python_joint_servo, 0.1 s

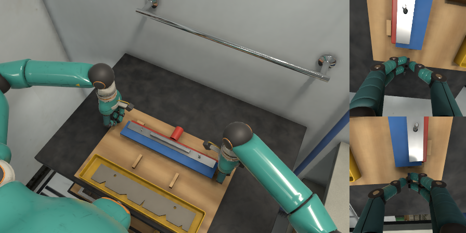R joints 83 65 -57 114 86 -94 66, 452 -193 60, 0 0 -100, 100 0 0, 6, tips 0 -11 145, 12 11 147, -12 11 147. L joints 86 70 -62 115 -92 90 -110, 448 215 62, 0 1 -100, -100 -9 0, 5, tips 0 11 145, 12 -9 146, -12 -14 146. Torso joints 432. Base. Camera 81 -226 916, 47 26 -84, 48 -87 0
right.servo_j([1.454, 1.133, -0.994, 1.981, 1.505, -1.643, 1.158])
right.gripper.move(0.006)
right.move_thumb(0.000, -0.011, 0.145)
right.move_index(0.012, 0.011, 0.147)
right.move_middle(-0.012, 0.011, 0.147)
left.servo_j([1.498, 1.225, -1.075, 2.012, -1.599, 1.574, -1.925])
left.gripper.move(0.005)
left.move_thumb(0.000, 0.011, 0.145)
left.move_index(0.012, -0.009, 0.146)
left.move_middle(-0.012, -0.014, 0.146)
torso.move(0.432)
base.move(0.000, 0.000, 0.000)

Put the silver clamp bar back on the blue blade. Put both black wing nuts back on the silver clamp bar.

right.servo_j([1.527, 1.101, -0.974, 1.958, 1.556, -1.701, 1.178])
right.gripper.move(0.000)
right.move_thumb(0.000, 0.002, 0.139)
right.move_index(0.012, 0.001, 0.142)
right.move_middle(-0.012, 0.001, 0.142)
left.servo_j([1.579, 1.195, -1.067, 1.984, -1.538, 1.629, -1.938])
left.gripper.move(0.000)
left.move_thumb(0.000, 0.002, 0.142)
left.move_index(0.012, -0.003, 0.144)
left.move_middle(-0.012, -0.006, 0.144)
torso.move(0.431)
